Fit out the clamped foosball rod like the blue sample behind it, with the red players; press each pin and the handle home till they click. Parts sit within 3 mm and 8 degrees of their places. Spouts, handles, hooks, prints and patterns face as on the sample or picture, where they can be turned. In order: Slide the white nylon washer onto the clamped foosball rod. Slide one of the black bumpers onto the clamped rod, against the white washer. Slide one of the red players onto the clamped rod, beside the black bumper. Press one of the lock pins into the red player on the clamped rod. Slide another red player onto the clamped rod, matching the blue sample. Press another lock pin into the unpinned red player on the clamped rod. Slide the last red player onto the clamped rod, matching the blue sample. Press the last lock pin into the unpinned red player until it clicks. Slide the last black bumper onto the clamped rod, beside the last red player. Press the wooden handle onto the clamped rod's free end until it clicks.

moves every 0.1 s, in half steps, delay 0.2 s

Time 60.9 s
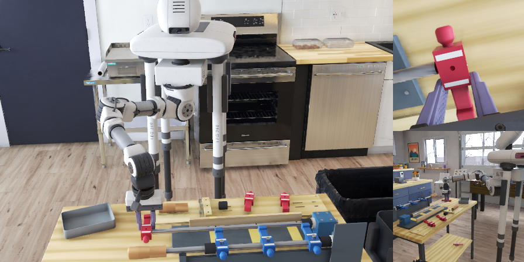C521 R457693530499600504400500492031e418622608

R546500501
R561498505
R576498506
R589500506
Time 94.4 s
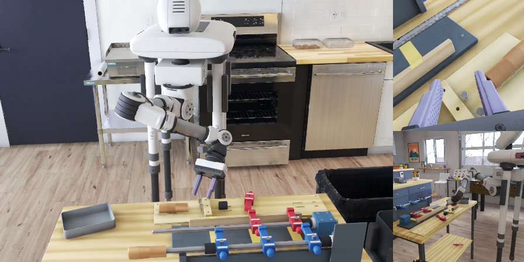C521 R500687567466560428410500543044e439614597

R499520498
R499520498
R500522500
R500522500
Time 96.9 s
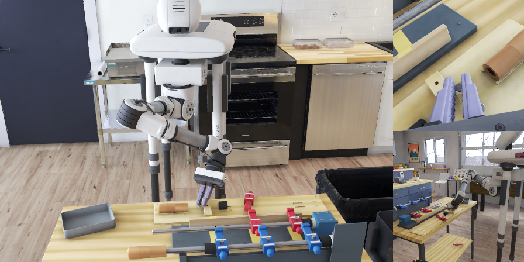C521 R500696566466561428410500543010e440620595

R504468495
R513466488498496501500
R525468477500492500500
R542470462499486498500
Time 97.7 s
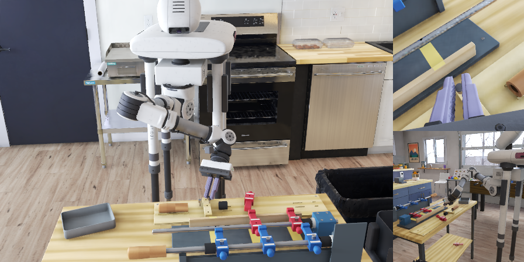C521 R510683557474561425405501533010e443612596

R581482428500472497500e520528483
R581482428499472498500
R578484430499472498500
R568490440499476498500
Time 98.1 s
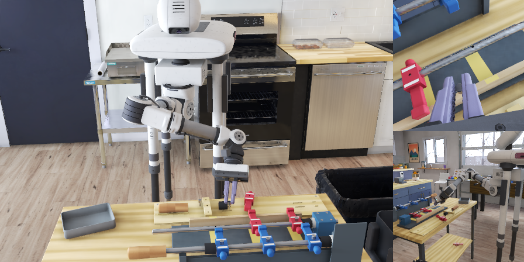C521 R525680543488561422401502516010e446617593

R556498451499482498500
R541504465499486498500
R525510477499490498500
R512510489
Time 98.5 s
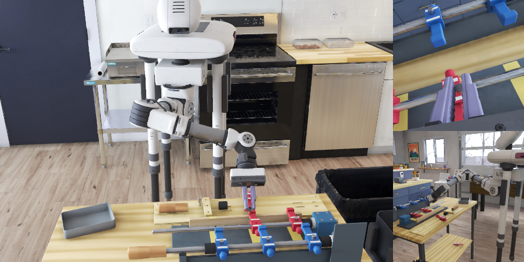C521 R540677530502561421400502499010e452619590

R505510496
hold
hold
R498500501
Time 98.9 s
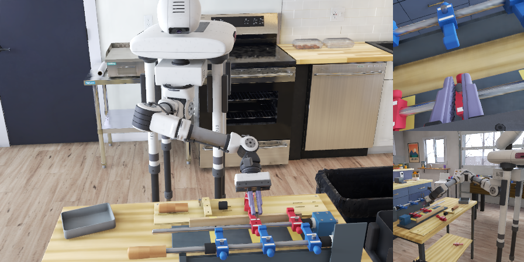C521 R544679527506561421400503495010e454622589

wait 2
R500502500
R501506502501498502500
R501510502
R501512502501498502500
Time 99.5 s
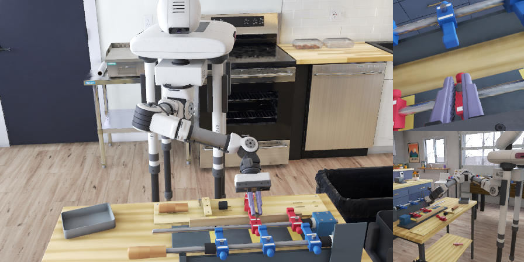C521 R544680527506561421400503495010e454622589

R500514500e504498499
R500514500e504498499
R500510500e502504499
R500508500
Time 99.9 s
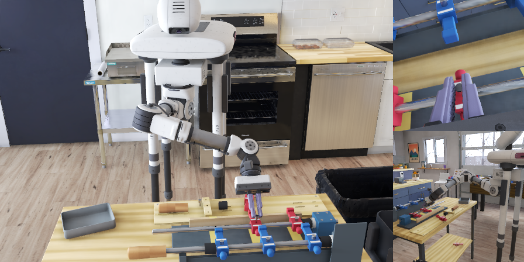C521 R544682527506561421400501493010e454622589

R500508500
hold
hold
hold
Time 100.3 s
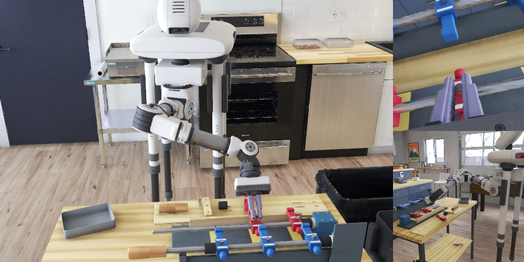C521 R544683527506561421400502493010e454623589

R500512500
R500518500
R500526500
R500532500
R500538500
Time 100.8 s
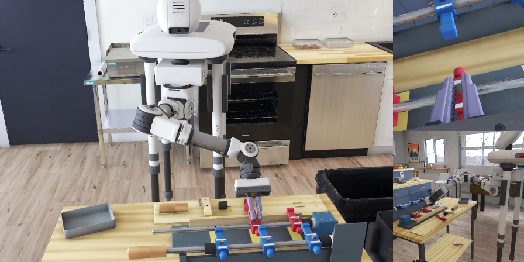C521 R544684527506561421400502493010e454623588

R500534500
R501530502506500501500
hold
hold
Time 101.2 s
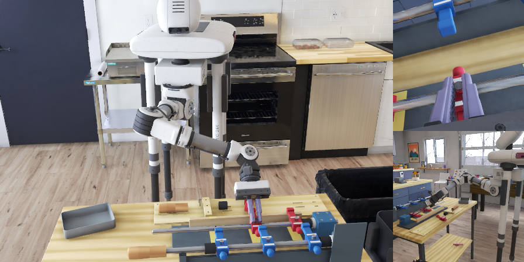C521 R544686527506559420400502493011e455625588

R500504497500500500500
hold
hold
hold
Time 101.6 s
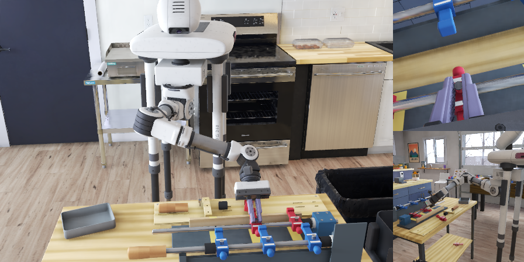C521 R544686527506559419400501494011e455625588

R500500500
hold
hold
hold
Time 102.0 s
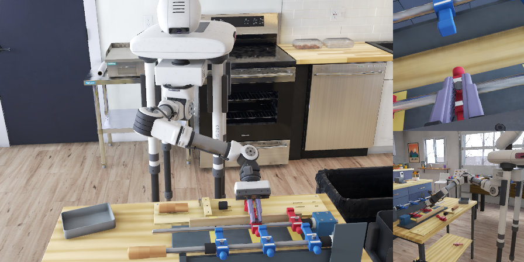C521 R544686527506559419400501494011e455625588

R500500500500500500510
R500500500500500500509
hold
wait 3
R500504500
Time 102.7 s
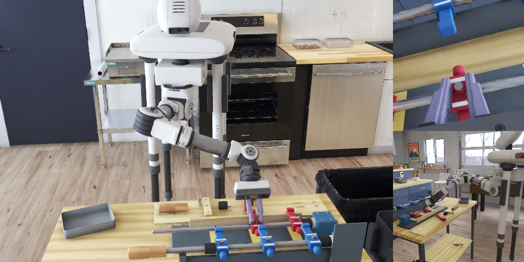C521 R544686527506559419400501494020e455625588

R501510502503500500500
R502514503506500501500
R502502503504500499500
R500488503
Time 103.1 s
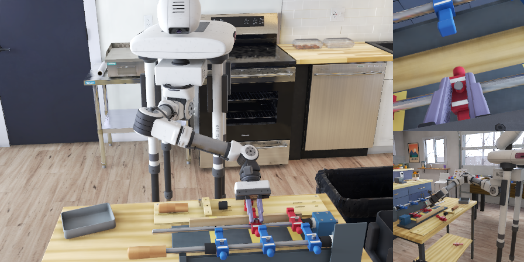C521 R544686527506559420400501494020e455625588

R500476500500500500500
R500468500497500500500
R500474503
R498484501
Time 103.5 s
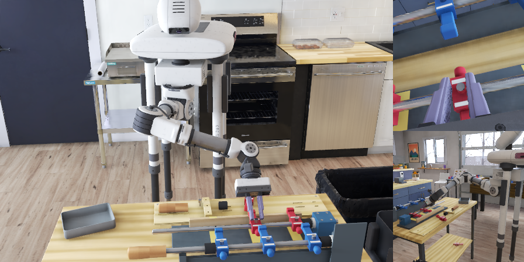C521 R544683528506560420400501493020e454624588

hold
hold
hold
hold
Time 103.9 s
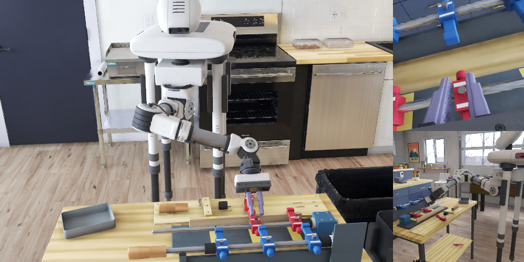C521 R544680528506560420400502494020e454622589

hold
hold
hold
R498500501500500500480
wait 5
R500502500
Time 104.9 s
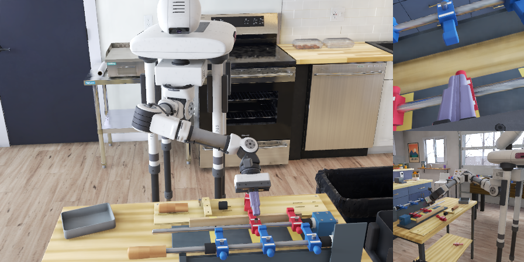C521 R544680528506560420400502494000e454622589

R502506499
R502512499
R499520498
R497526500
R500528500
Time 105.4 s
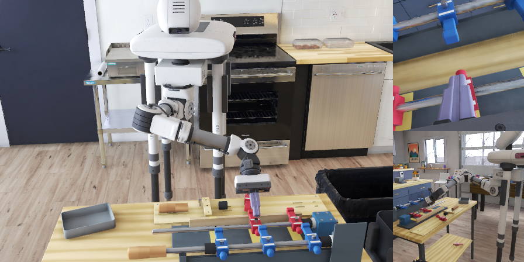C521 R544681528506560420400502494000e454623589

R500536500500500500500e505512496
R499536498
R498536501
hold
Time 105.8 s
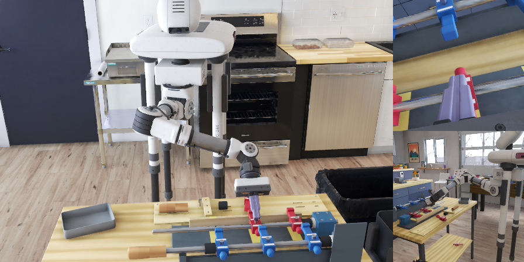C521 R544684528507556418400502493000e454625588

R497532500
R497518500
R497504500
R499492498
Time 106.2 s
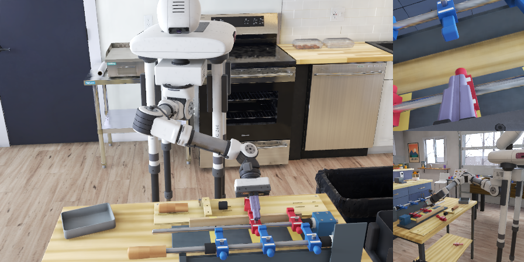C521 R544684528507556417400502493000e455625588

R499484498
R500484500
hold
hold
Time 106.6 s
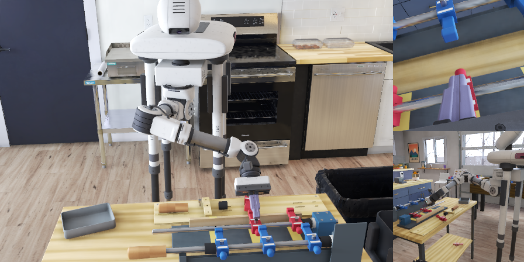C521 R544682528506559419400502494000e454623589

R498500501501500502540
R499498506501496502540
R500494510501492502540
R502492516505482504540
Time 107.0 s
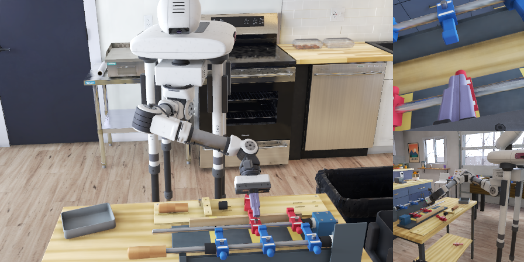C521 R544681528506559420400501493000e453622589

R506492525508470507539
R507494532510458510500e459472522
R508496538515446514500e456466528
R508500541516438515500e450484527
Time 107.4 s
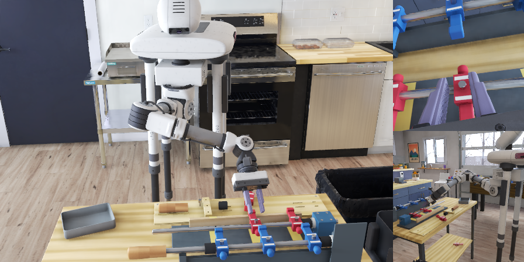C521 R544680532515562423402499480035e449620591

R508504541516436515500e451504521
R506508542517434517500e466500518
R506506542517434517500e476494515
R506504545516432515500
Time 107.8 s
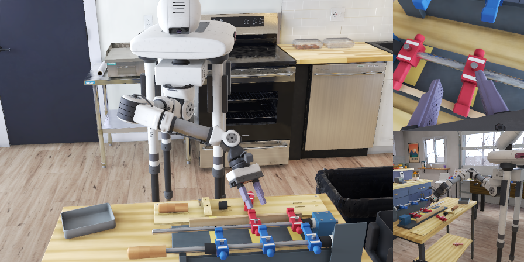C521 R546680541539574445424492436045e437616597

R503506545516432515500
R502510546515432517500
R502512546511434519500
R500510544504434519500
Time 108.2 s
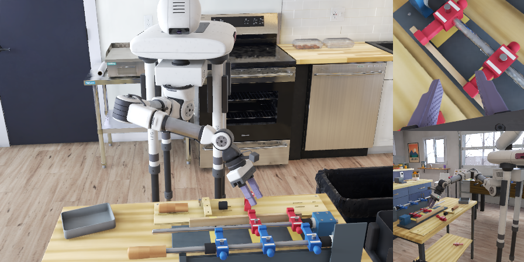C521 R547681551548585477465495407045e435620597

R496510542500432520500
R494510539493432520500
R494510536487434519500
R494510536486434518500
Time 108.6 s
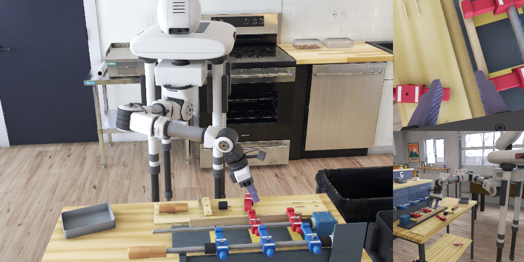C521 R547683559541591500508496400045e439624594

R494512536484434519500
R496514535484434519500
R494514532484434519500
R494514532487436519500
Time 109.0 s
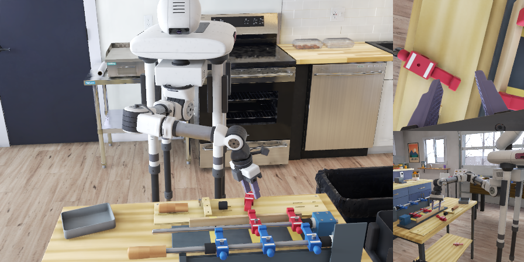C521 R545686567526596507556491417045e444624592

R494514532487438519500
R496512525487444517500
R497510520489454513500
R498506514493468508500
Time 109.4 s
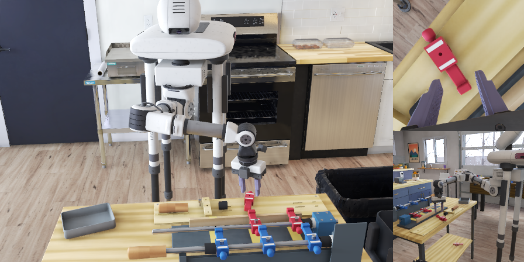C521 R544689574508600504589495454045e451622590

R498504511496480505500
R499502506498490504500
hold
hold
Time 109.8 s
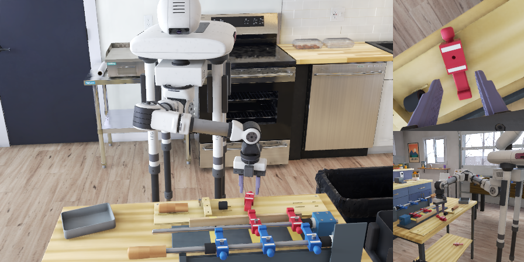C521 R544690578500600500598499479045e454621589

hold
hold
R500510500
R500520500
R500532500
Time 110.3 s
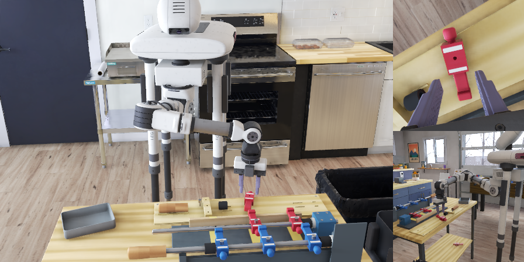C521 R544690578500600499598500480045e454620589

R500540500
R500540500
R500534500499500498500
R500524500
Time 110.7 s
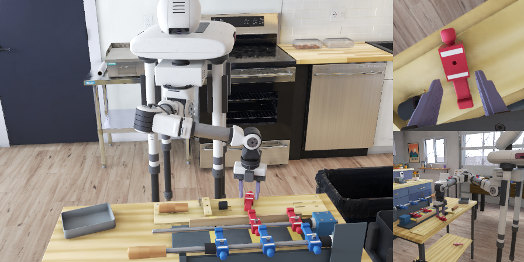C521 R544697578500600499598500480045e455624588

R500514500
hold
R500502500
hold
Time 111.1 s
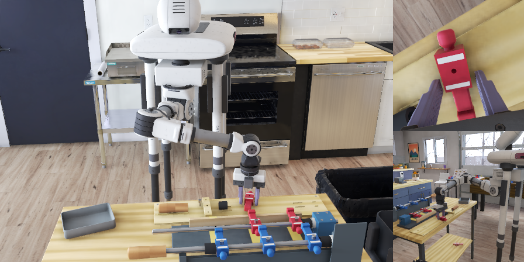C521 R544702578500600499598500480045e455626588

hold
hold
R500500500500500500479
R501498502
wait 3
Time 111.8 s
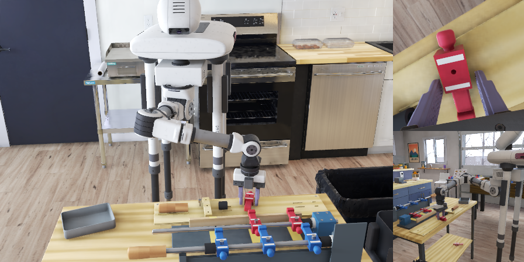C521 R544702578500600499598500480041e455626588

hold
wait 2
R502494499500500500490
R499486498500502500500
R495472496500504500500
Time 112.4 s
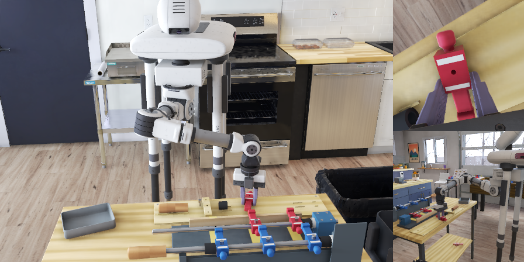C521 R544702578500600499598500480031e455626588

R488458494500510500500
R474442489500522500500
R460434482501534502500
R444432474501548502500
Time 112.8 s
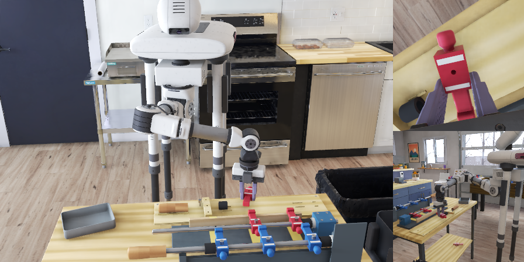C521 R542695577500600499597499474031e454623589

R432434468500560503500
R427440465498566501500e442476533
R424448464500568500500e443494530
R420460462501570502500e447490532
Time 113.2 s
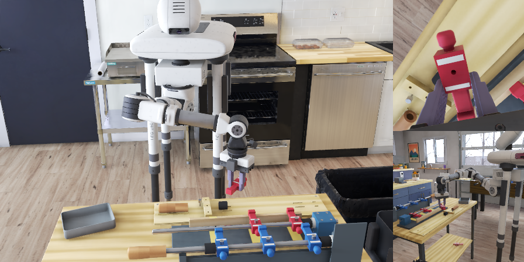C521 R527679570499600499576500435031e441614596

R418468463500570503500e450498530
R421476464500570503500e452512526
R421486464500570500500
R421492464500570500500
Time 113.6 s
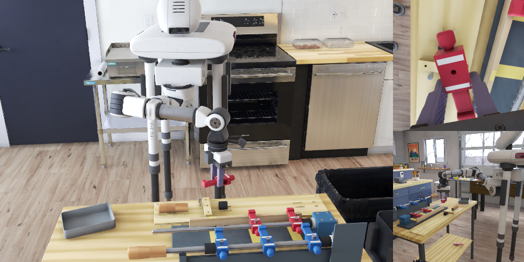C521 R512672563498600499539500408031e432613601

R421494464500570503500
R421498464500570503500
R420500462501570502500
R419504465501568502500
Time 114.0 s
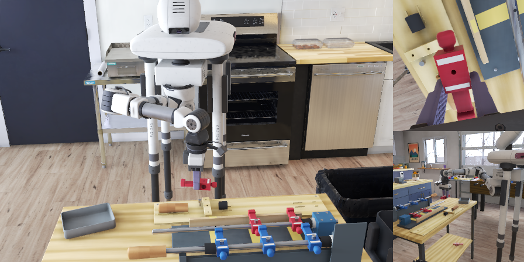C521 R492670554498600500480500402031e422612609

R422510465501568502500
R421522464500570503500
R421530464500570503500
R421538464500570500500
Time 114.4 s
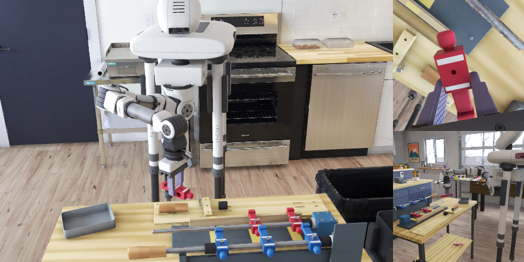C521 R477672547498600502438501421031e418611613

R423546463500568500500
R430552462501562502500
R440554462500554503500
R458552464500542503500
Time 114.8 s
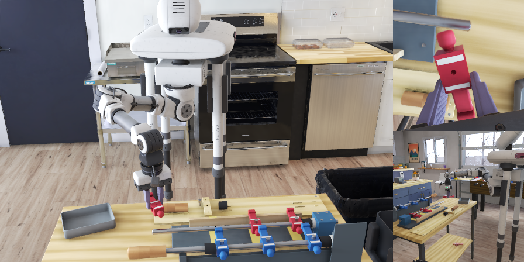C521 R460681539499600504407500463031e415614615

R475544466498530501500
R493532470498518501500
R506522478
R511512487500502500500
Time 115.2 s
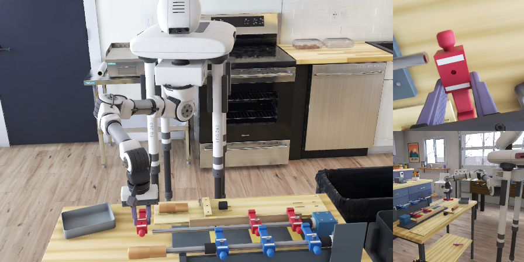C521 R452692531499600504400499492031e416621611

R510506493
hold
hold
hold
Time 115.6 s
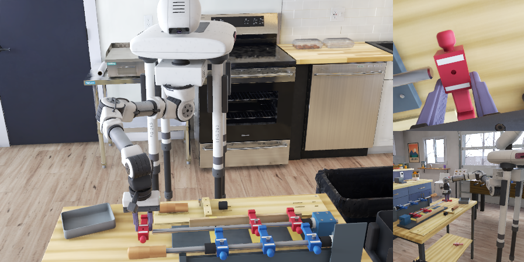C521 R454694529499600504400499493031e418622609

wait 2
R503500500
R506500501
R507498500500498500500
R510498500
R514498502
